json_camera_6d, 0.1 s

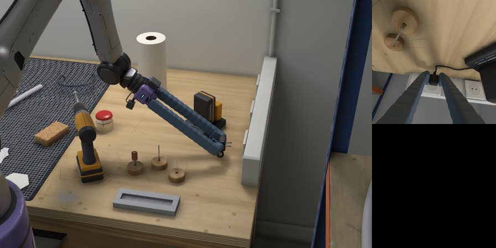R 98 59 1801, 79 58 18, 21 -54 82, 34. Camera 1106, 0 -84 -55
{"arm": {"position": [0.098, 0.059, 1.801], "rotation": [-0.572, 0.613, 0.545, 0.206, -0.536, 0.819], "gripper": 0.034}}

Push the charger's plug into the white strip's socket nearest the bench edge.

{"arm": {"position": [0.103, 0.061, 1.800], "rotation": [-0.572, 0.621, 0.537, 0.207, -0.524, 0.826], "gripper": 0.000}}
